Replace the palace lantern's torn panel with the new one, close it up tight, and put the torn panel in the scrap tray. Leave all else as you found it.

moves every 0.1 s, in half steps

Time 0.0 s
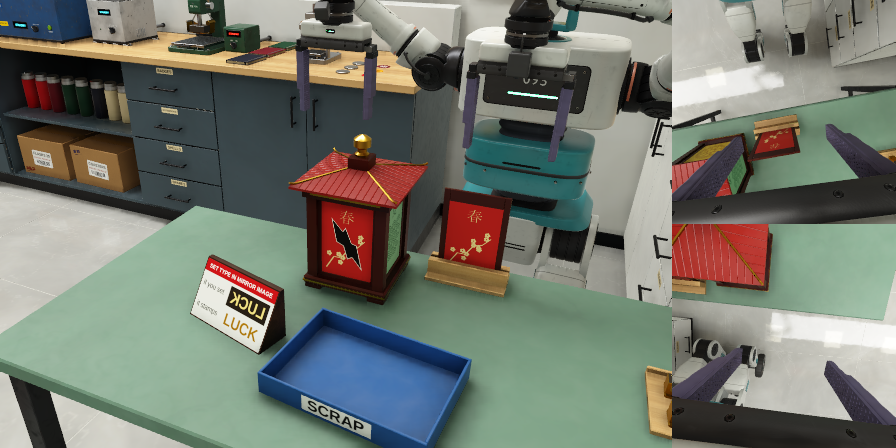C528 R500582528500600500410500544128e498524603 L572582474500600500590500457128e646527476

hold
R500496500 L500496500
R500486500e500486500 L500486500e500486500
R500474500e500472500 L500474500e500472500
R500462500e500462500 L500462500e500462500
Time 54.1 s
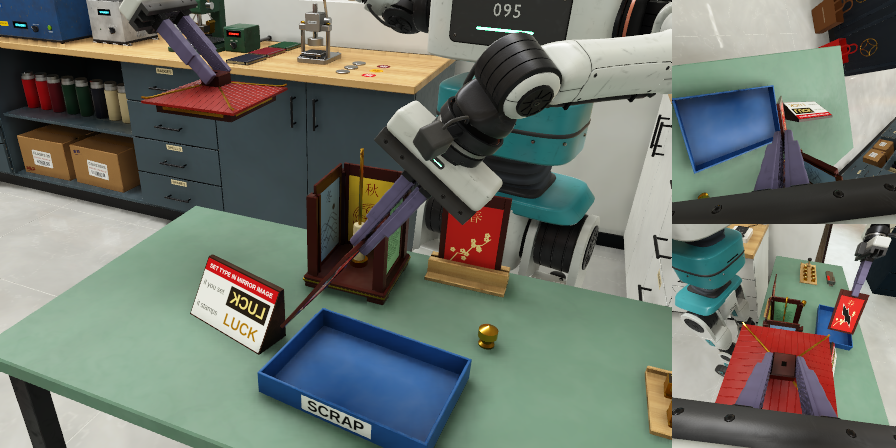C528 R450556493565570471460500409035e465502558 L507585400450582528429443541004e609529413

L499556498500498500500
L500544500
L500524500
hold
hold
hold
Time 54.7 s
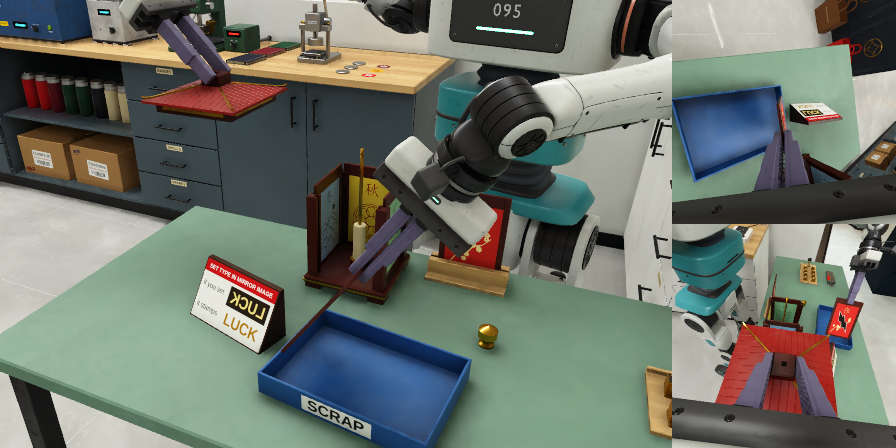C528 R450556493565570471460500409035e465502558 L507595400450582527428443540004e609534413

hold
L498514501
L498528501
L497536503502502499500
L494536502
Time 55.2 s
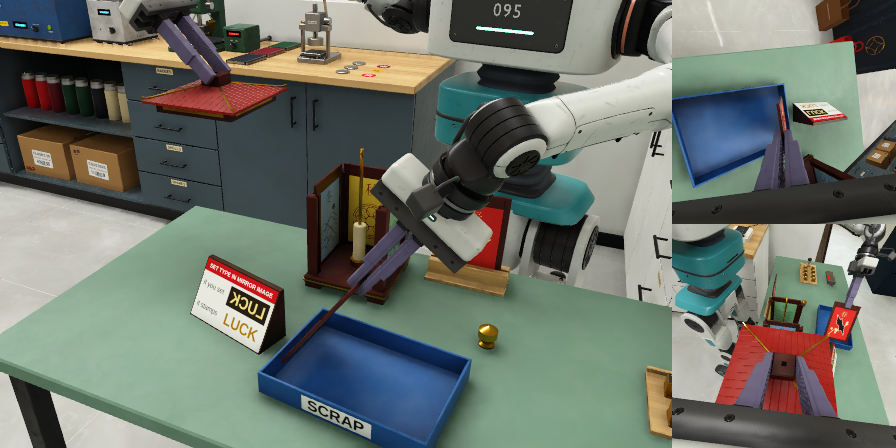C528 R450556493565570471460500409035e465502558 L506601400450582529429443541004e608537413

L494532502
L495526504
L495522504
L497520503500500500522
L498512501
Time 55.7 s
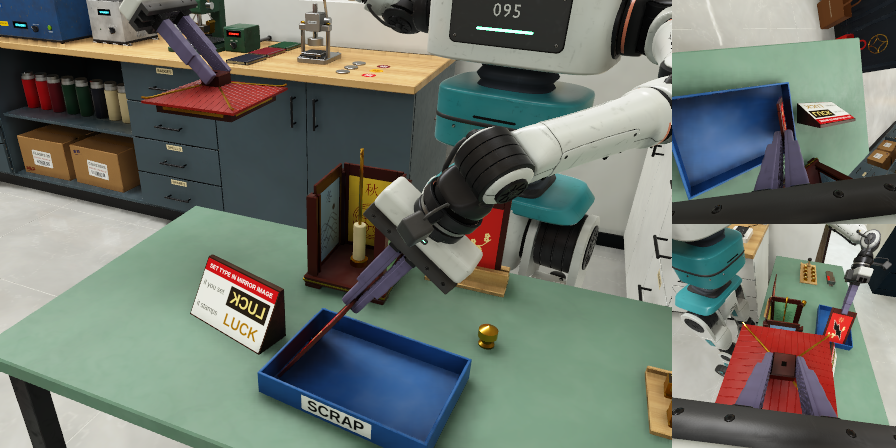C528 R450556493565570471460500409035e465502558 L505608401451582529429443541004e605541415

hold
hold
hold
hold
L502502499500500500519
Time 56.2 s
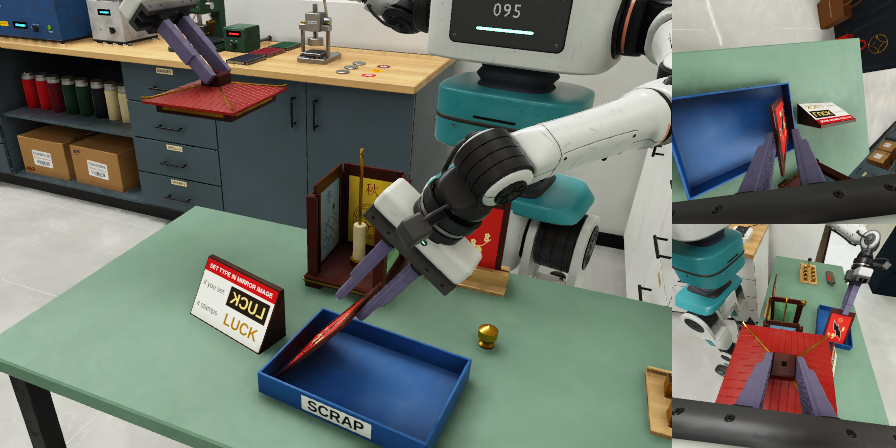C528 R450556493565570471460500409035e465502558 L505608401450582529429443541036e605541415

L509514495
L518528490
L525538486
L527542485
L525544486
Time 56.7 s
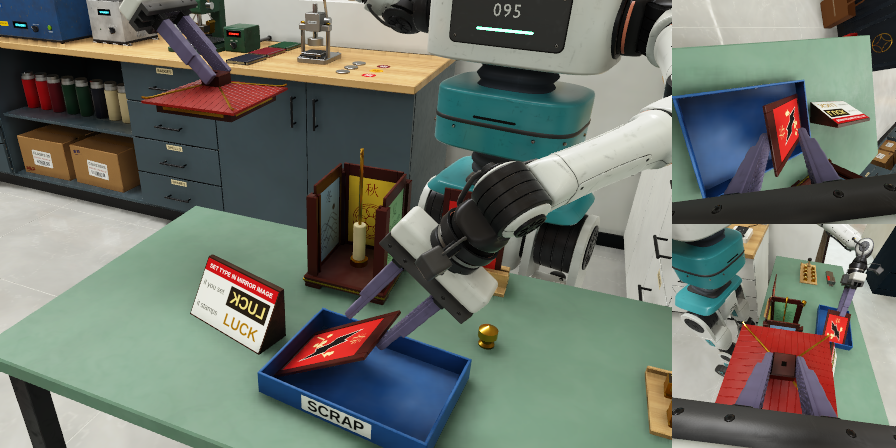C528 R450556493565570471460500409035e465502558 L511616398450582529429443541045e608545414

L523546486
L519548487
L518548490
L513544494
L509538495
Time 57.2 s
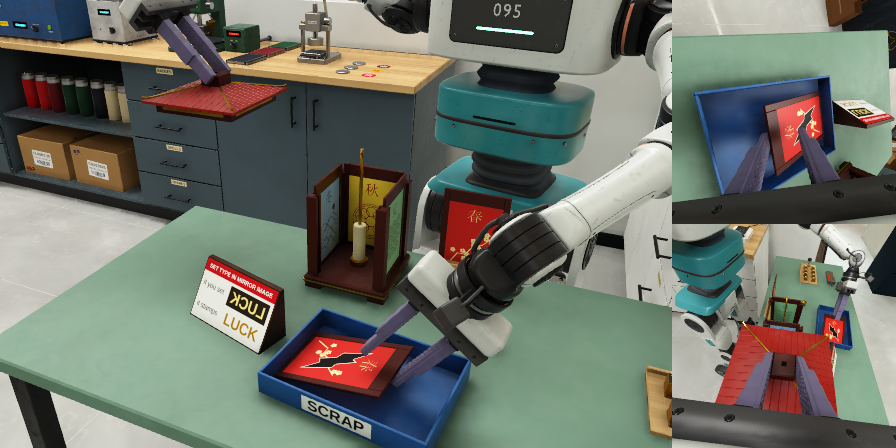C528 R450556493565570471460500409035e465502558 L515629395451582529429443541045e609552415

L509530495
L512522492
L515512493
L514504491
hold
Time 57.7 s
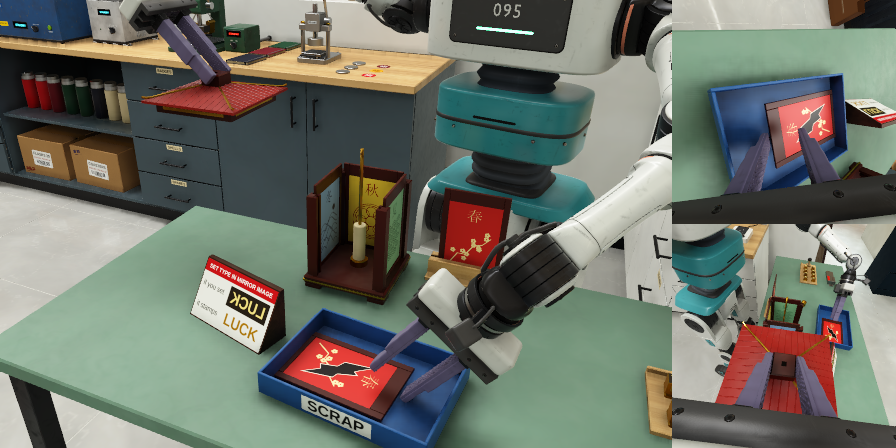C528 R450556493565570471460500409035e465502558 L518633393450582529429443541045e610555416

hold
L500498500
hold
hold
hold
L500482500
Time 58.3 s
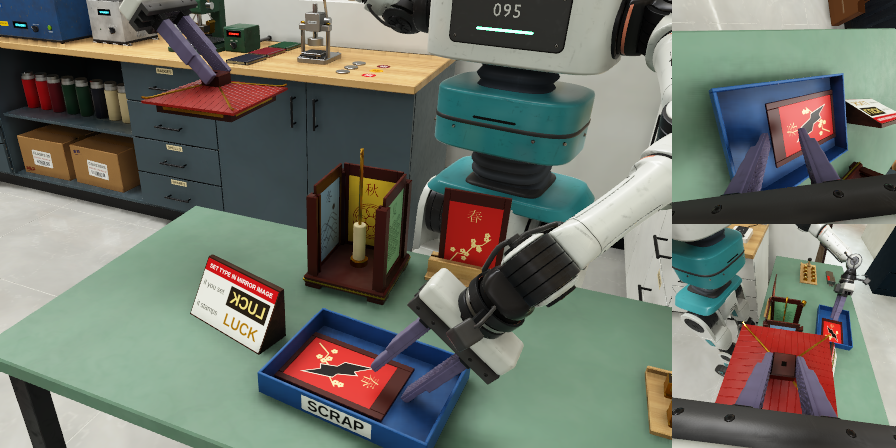C528 R450556493565570471460500409035e465502558 L518633393451582529429443541045e610555416

L500460500
L500436500
L503422501
L503414501500502500500
L504416507498504501500
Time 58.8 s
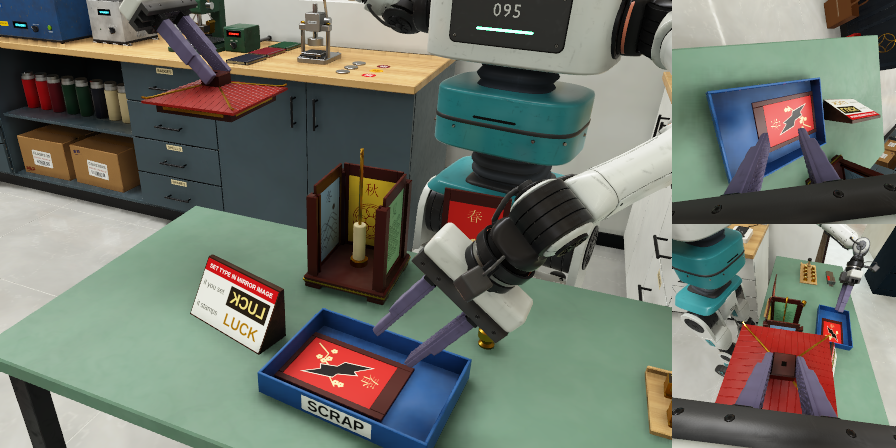C528 R450556493565570471460500409035e465502558 L519615393451582528429443541045e615545412

L512422525491512499500e534444487
L526432546484522497496
L538448563478532497500
L546464577473540496494
L549474585473546494500
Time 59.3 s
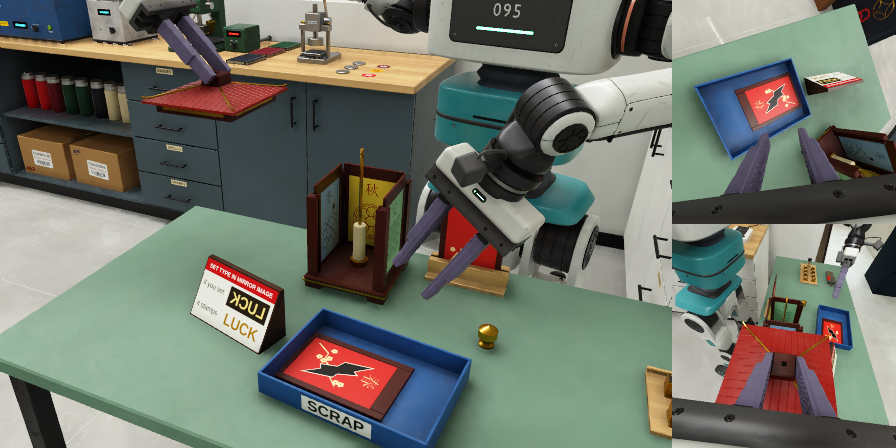C528 R450556493565570471460500409035e465502558 L526599407458588524440454565039e627532409

L549476587474546492500
L552476588476548491500
L551476586475548489495
L551476586477548488500e496458506
L549474587479550488500e488456508
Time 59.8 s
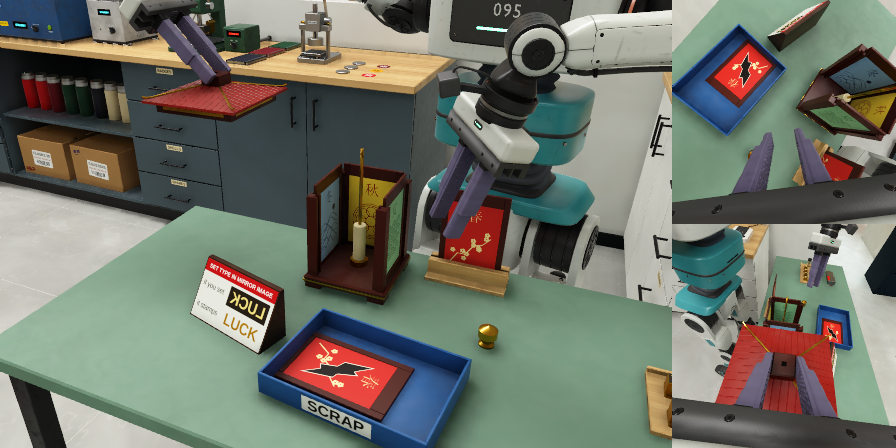C528 R450556493565570471460500409035e465502558 L539592430475596516473478594034e630521410

L549474587480550490500e482460510
L549474587482550489500e477460512
L551474586483550487500e466462513
L551474584484548484500e457464516
L548474581487546485500e451464522
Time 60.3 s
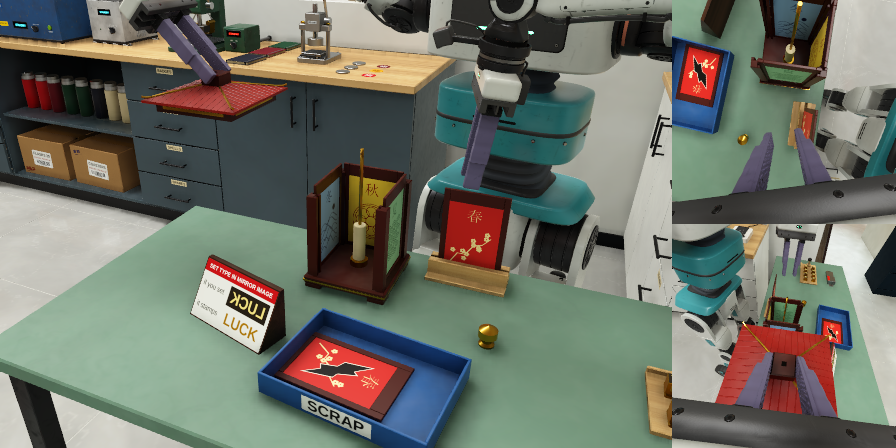C528 R450556493565570471460500409035e465502558 L553585454492600505517496598034e623510413

L543480574489544487500e453466524
L529498551494530489500e463482516
L514518525498514494500e475504506
L505518509
R500500500
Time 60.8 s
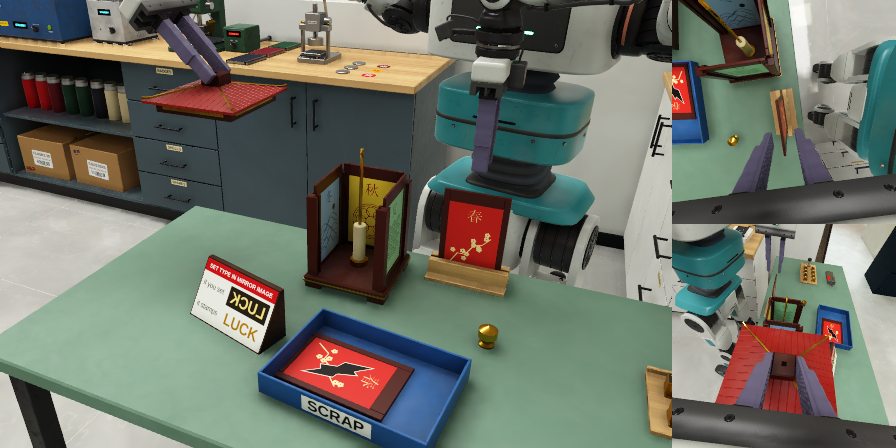C528 R450556493565570471460500409035e465502558 L559585466500600500539500592034e615506416

L500500500500500500500
hold
L498502501
L500518500
L501536497
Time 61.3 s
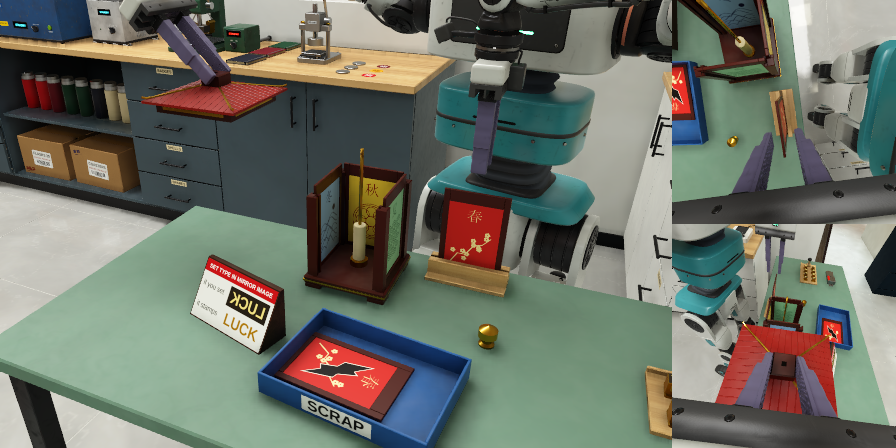C528 R450556494565570471460500409035e465502558 L559586466500600500539500592034e614507416

L501548497
L500552500500502500500
L500548500
L501538497
L499522498
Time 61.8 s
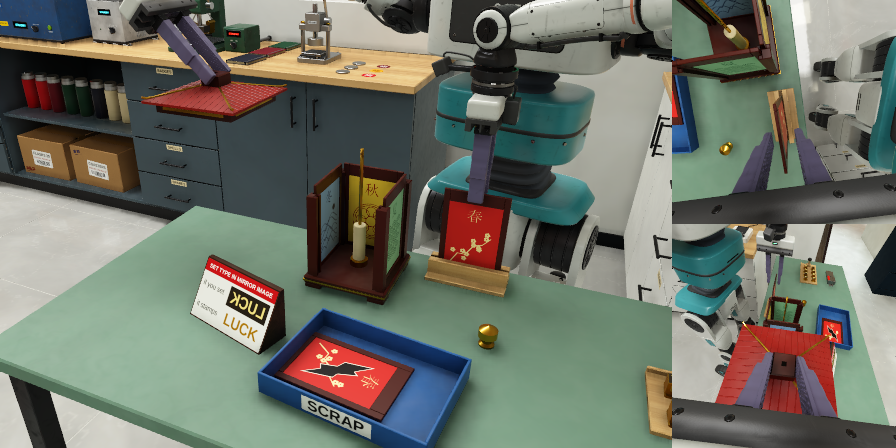C528 R450556494565570471460500409035e465502558 L559599465500600500540500592034e612514414

hold
hold
L500498500500500500466
hold
L500500500
hold
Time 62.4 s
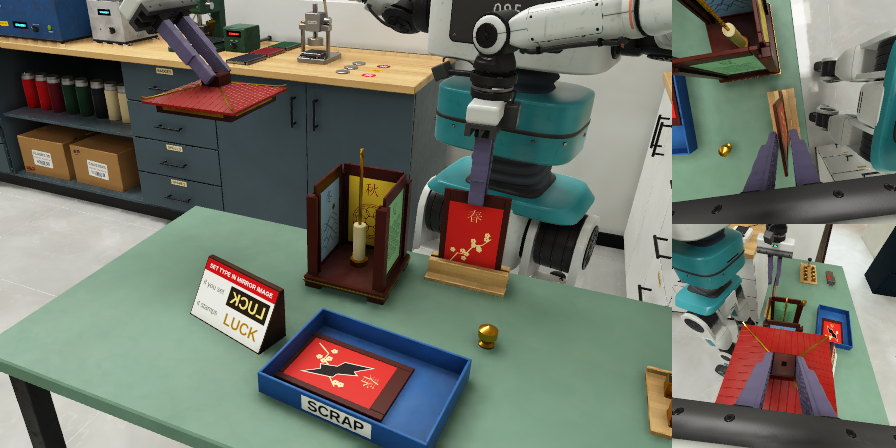C528 R450556494565570471460500409035e465502558 L559600465500600500540500591008e611514414

hold
hold
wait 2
L502482499
L500460500
L500436500
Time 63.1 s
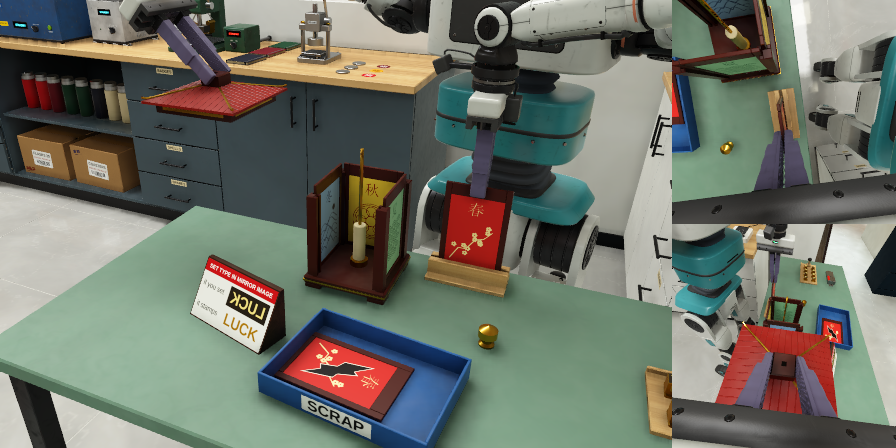C528 R450556493565570471460500409035e465502558 L559596465500600500540500592004e612512415

L498422501e516456510
L496414499
L489412497
L480412496
L472410497
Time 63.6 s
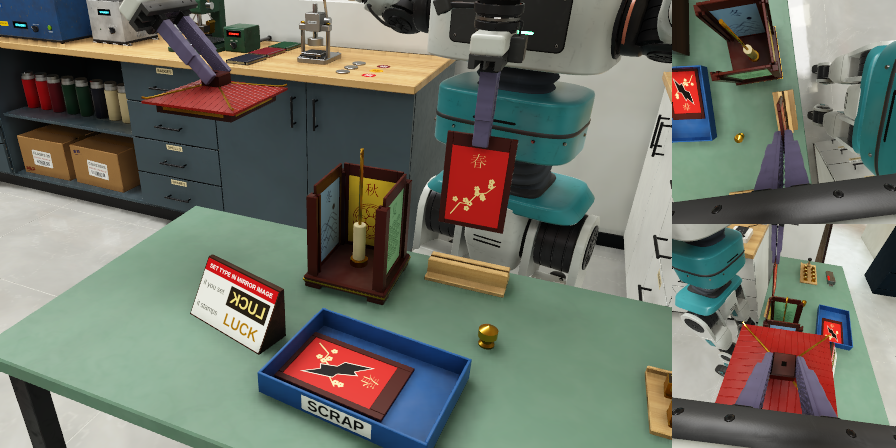C528 R450556494565570471460500409035e465502558 L557573465500600500540500592004e615501418

L463410495
L455410492
L446414490
L437420489e464466537
L429430488
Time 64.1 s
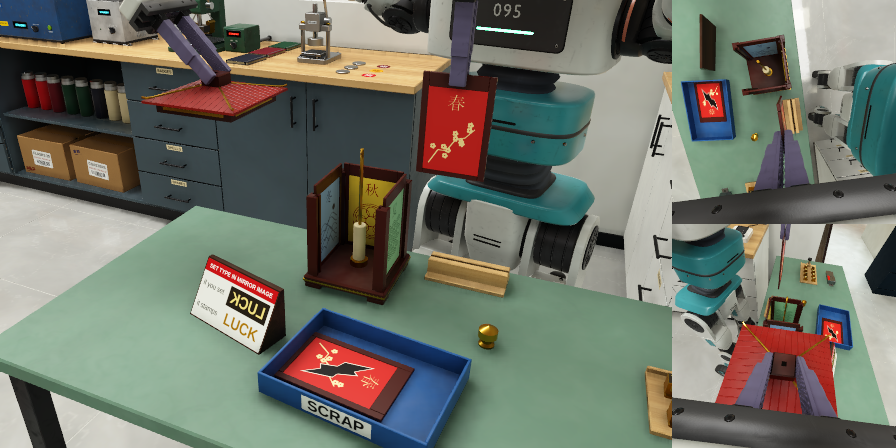C528 R450556493565570471460500409035e465502558 L546551463501600501540499591004e608492425

L420440486
L411452485
L406466482
L406494482
L406524482
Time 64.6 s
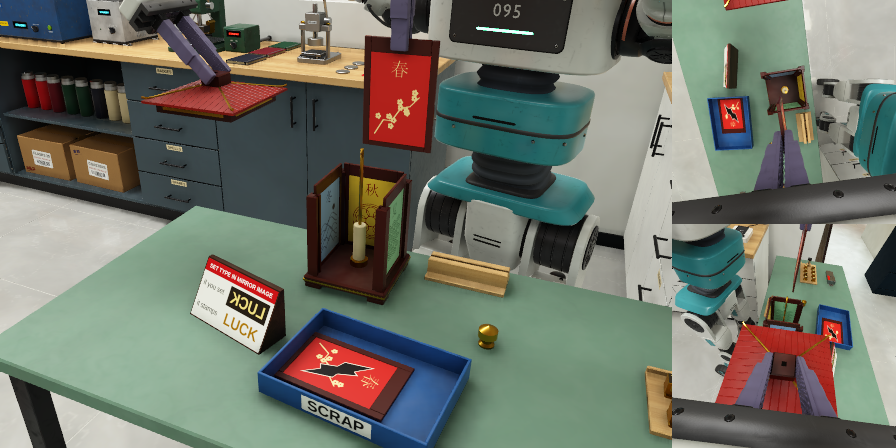C528 R450556494565570471460500409035e465502558 L523538458501600501541499591004e589491439

L417548483
L432560486
L455556490
L473542494
L489522497
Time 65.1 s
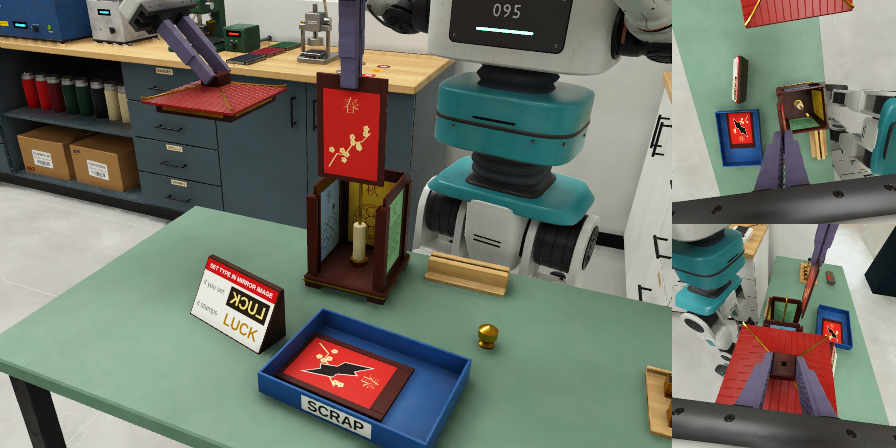C528 R450556494565570471460500409035e465502558 L505551455501600500540499591004e577500446

hold
hold
hold
L502502499
L502506499
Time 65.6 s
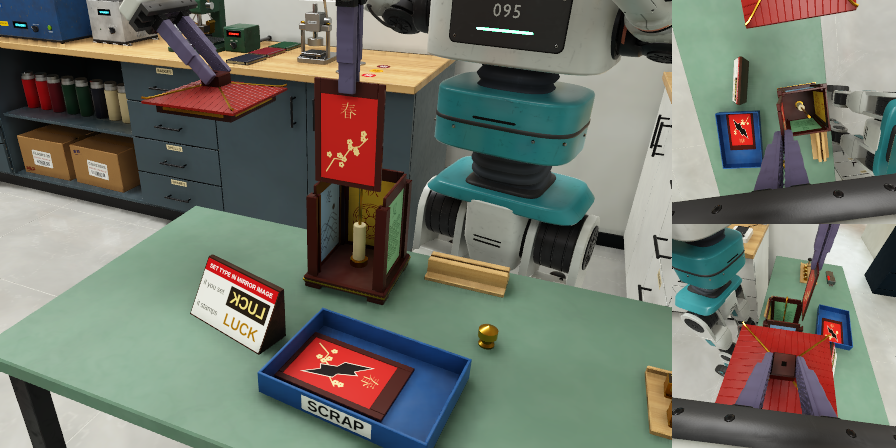C528 R450556494565570471460500409035e465502558 L504552455500600500540500591004e577500445

L501510497500498500500
L501512497
L500512500
L500512500
L500510500
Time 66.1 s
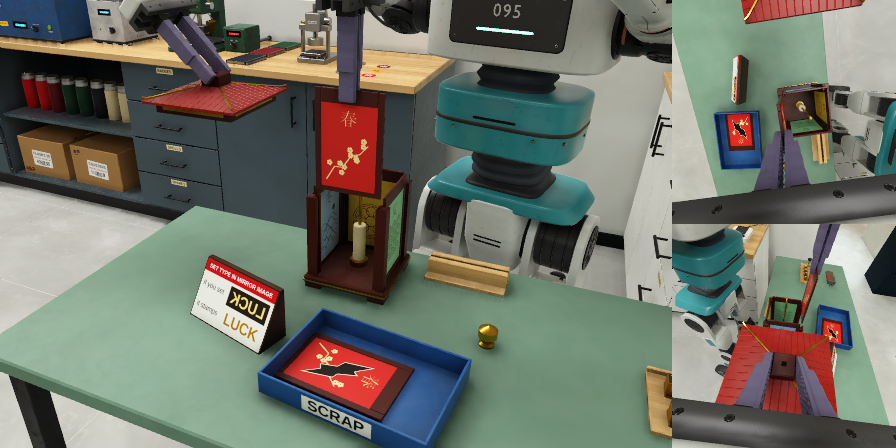C528 R450556494565570471460500409035e465502558 L504556454500600500540500592004e577501444

L502510499
L503512501
L501512502
L498510501
L500510500
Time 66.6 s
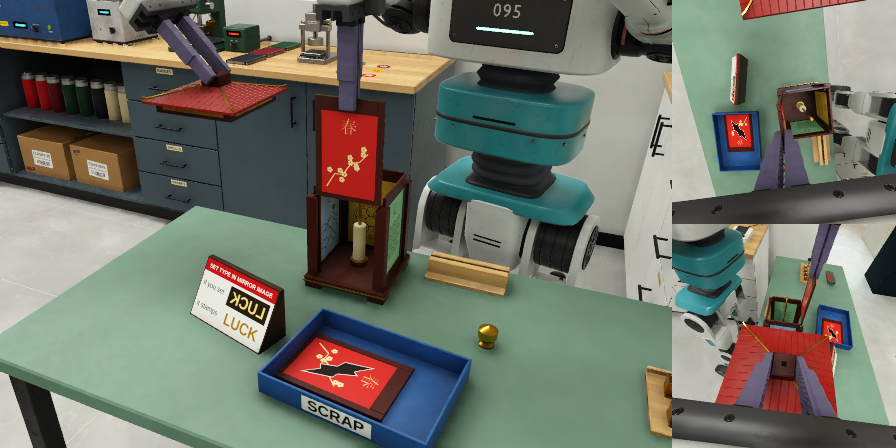C528 R450556494565570471460500409035e465502558 L504559454500600500540500592004e578503443

L500512500
L500512500
L500510500
L502510499
L502508499
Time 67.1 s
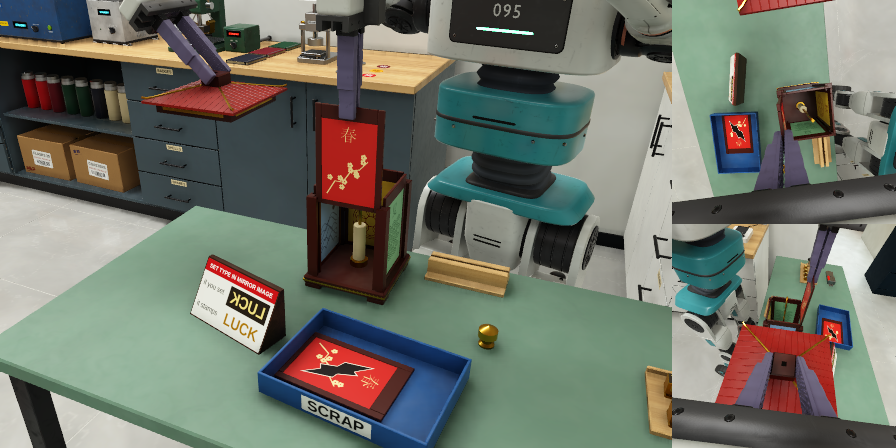C528 R450556494565570471460500409035e465502558 L504562455500600500540500592004e578504442

hold
L500500500
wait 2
L500510500
L500526500
L500544500
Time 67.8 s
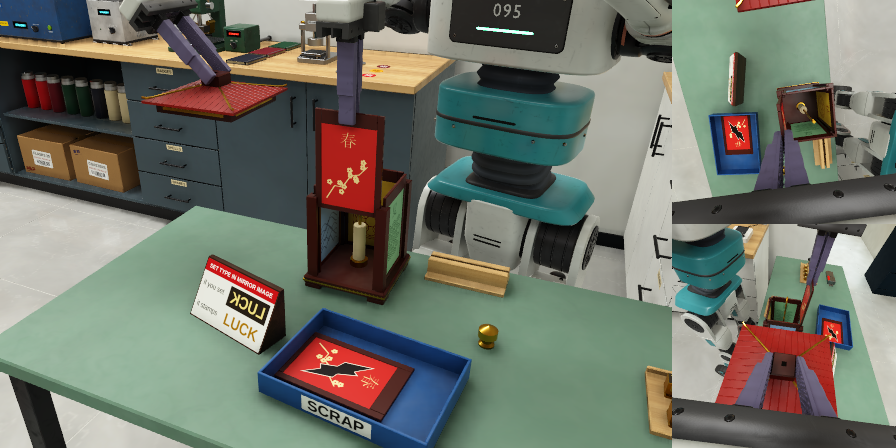C528 R450556494565570471460500409035e465502558 L504564455500600500540500592004e578505441

L500558500
L500564500
L500564500
L500562500
L502562499
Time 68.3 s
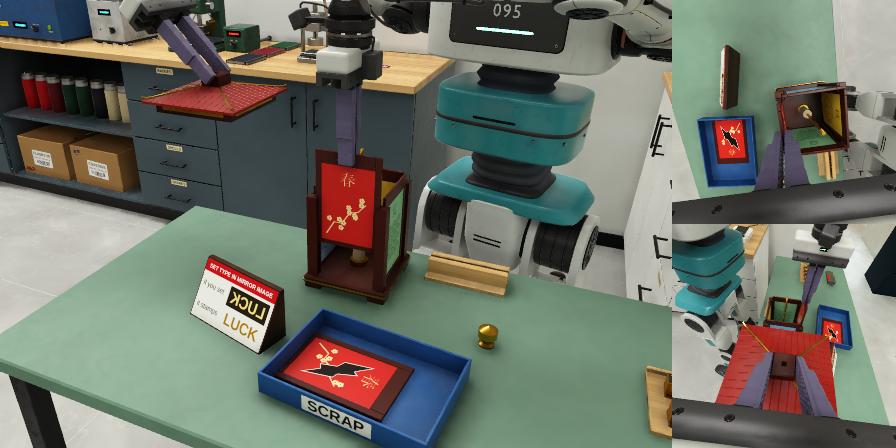C528 R450556494565570471460500409035e465502558 L504581455500600500540500592004e577513438

L502562499
L500560500
L500548500
L500532500500500500524
L500518500
